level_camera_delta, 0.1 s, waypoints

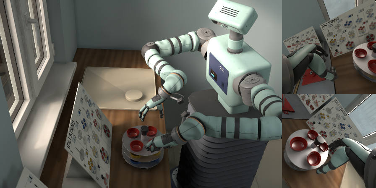R 91 884 1065, 0 100 0, -97 0 -25, 76, tips 12 -5 104, 18 83 105, 3 84 105. L 101 837 826, -11 94 33, 96 2 27, 26, tips 13 -13 91, 13 -66 92, 6 -37 63. Base. Camera 1070, 3 58 81, 100 -5 0

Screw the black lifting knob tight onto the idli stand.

R517519532501482499501t500500500i500500500m500500500 L500500500500500500499t500500500i500500500m500500500 B500501500
